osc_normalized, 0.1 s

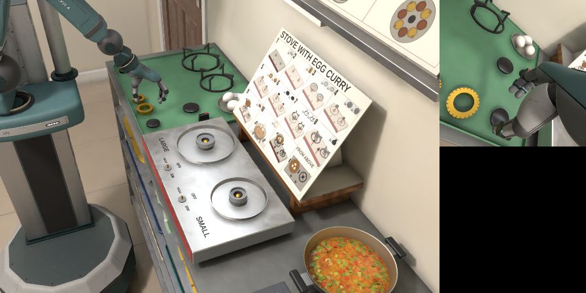R 117 414 94, -1 -10 -100, 17 98 -10, 58, tips 15 10 124, 21 84 125, 4 84 125. Base. Camera 1341 178 887, -72 29 -63, 37 93 0

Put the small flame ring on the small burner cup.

[-0.138, -0.057, -0.029, -0.008, -0.007, 0.086, -0.23, 0.000, 0.000, 0.000, 0.000, 0.000, 0.000, 0.000, 0.000, 0.000, 0.000, 0.000, 0.000]
